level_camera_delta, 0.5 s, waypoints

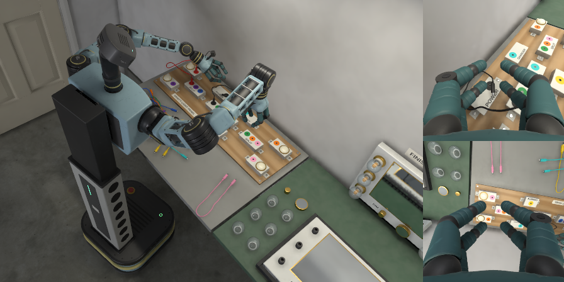R 235 1111 981, 0 100 0, -77 0 63, 20, tips 19 -18 131, 19 18 131, -19 18 131, -19 -18 131. L 148 1331 1446, 82 52 -23, -27 0 -96, 18, tips 19 17 131, 19 -17 131, -19 -18 130, -19 18 131. Base. Camera 1500, 6 79 61, 100 -7 0

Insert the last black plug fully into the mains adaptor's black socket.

R500500500500500500500t500500500i500500500m500500500r500500500 L501562498494495478501t500501500i500500500m500500500r500500500 B500500500
